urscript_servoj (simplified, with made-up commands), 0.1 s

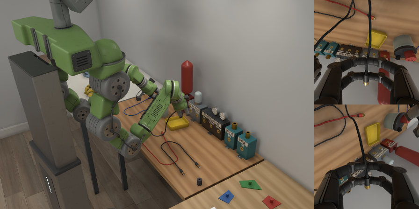R joints -3 -18 39 106 48 -108 -12, 534 -115 225, 58 26 -77, 40 73 55, 0, tips 19 -7 128, 18 7 129, -18 12 129, -18 -11 128. L joints -19 -19 39 107 147 105 71, 520 45 225, 61 -21 -76, 14 98 -16, 0, tips 19 7 129, 18 -6 130, -18 -11 129, -18 11 128. Torso joints 742. Base. Camera -417 -1100 1061, 53 68 -51, 77 -64 -5
right: servoj([-0.0544, -0.3183, 0.6837, 1.8505, 0.8370, -1.8903, -0.2169])
right: rq_move(255)
right: set_thumb([0.019, -0.007, 0.128])
right: set_index([0.018, 0.007, 0.129])
right: set_middle([-0.018, 0.012, 0.129])
right: set_ring([-0.018, -0.011, 0.128])
left: servoj([-0.3367, -0.3291, 0.6781, 1.8665, 2.5602, 1.8320, 1.2410])
left: rq_move(255)
left: set_thumb([0.019, 0.007, 0.129])
left: set_index([0.018, -0.006, 0.130])
left: set_middle([-0.018, -0.011, 0.129])
left: set_ring([-0.018, 0.011, 0.128])
set_torso([0.742])
set_base([0.000, 0.000, 0.0000])

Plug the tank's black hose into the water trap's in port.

right: servoj([-0.0560, -0.3168, 0.6834, 1.8490, 0.8351, -1.8904, -0.2165])
right: set_thumb([0.018, 0.013, 0.113])
right: set_index([0.018, -0.023, 0.103])
right: set_middle([-0.018, -0.019, 0.104])
right: set_ring([-0.018, 0.018, 0.105])
left: servoj([-0.3350, -0.3281, 0.6778, 1.8654, 2.5618, 1.8317, 1.2400])
left: set_thumb([0.018, -0.014, 0.111])
left: set_index([0.018, 0.026, 0.100])
left: set_middle([-0.018, 0.019, 0.105])
left: set_ring([-0.018, -0.019, 0.104])
set_base([0.002, 0.002, -0.0019])
